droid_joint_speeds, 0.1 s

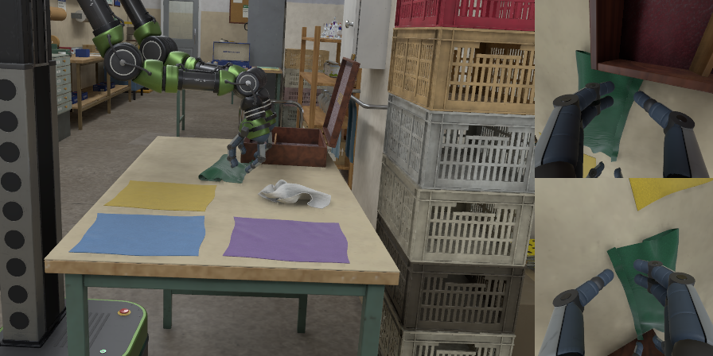R joints -11 20 67 -13 -68 -151, 579 -134 900, -30 4 -95, -92 27 30, 27, tips 0 -23 145, 12 22 146, -12 22 147. L joints -17 26 59 -9 -64 -161, 595 74 900, -30 4 -95, 95 1 -30, 27, tips 0 23 145, 12 -21 146, -12 -21 147. Torso joints 785. Base. Camera 666 -1804 1286, -1 97 -25, 100 2 5

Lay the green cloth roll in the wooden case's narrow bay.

[-0.04, -0.24, 0.40, -0.03, 0.05, -0.06, 0.72, 0.000, -0.014, 0.000, 0.000, 0.013, 0.000, 0.000, 0.013, 0.000, -0.02, -0.27, 0.47, 0.00, 0.01, -0.04, 0.72, 0.000, 0.015, 0.000, 0.000, -0.013, 0.000, 0.000, -0.016, 0.000, 0.000, 0.000, 0.000, 0.00]
